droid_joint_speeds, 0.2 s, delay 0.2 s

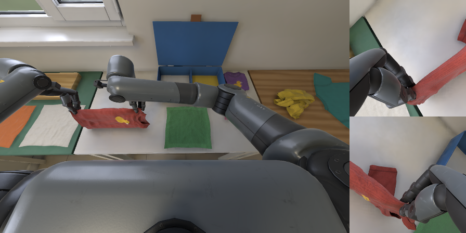R joints 62 6 -67 97 53 -103 91, 398 180 149, -49 -1 -87, 87 1 -49, 0, tips 16 37 124, 24 53 126, 6 53 125, -13 48 121. L joints -23 81 13 119 77 -79 21, 391 463 150, -48 0 -87, -87 -2 48, 0, tips 16 -37 124, 24 -50 125, 6 -50 125, -13 -48 121. Torso joints 671. Base. Head 0 63. Camera 114 0 625, 45 0 -89, 0 -100 0

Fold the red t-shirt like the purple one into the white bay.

[0.00, 0.00, 0.01, -0.01, 0.01, -0.01, -0.01, 1.00, 0.000, 0.000, 0.000, 0.000, 0.000, 0.000, 0.000, 0.000, 0.000, 0.000, 0.000, 0.000, 0.03, 0.02, -0.03, -0.01, 0.02, -0.02, 0.01, 1.00, 0.000, 0.000, 0.000, 0.000, 0.000, 0.000, 0.000, 0.000, 0.000, 0.000, 0.000, 0.000, 0.000, 0.000, 0.000, 0.00, 0.00, 0.00]
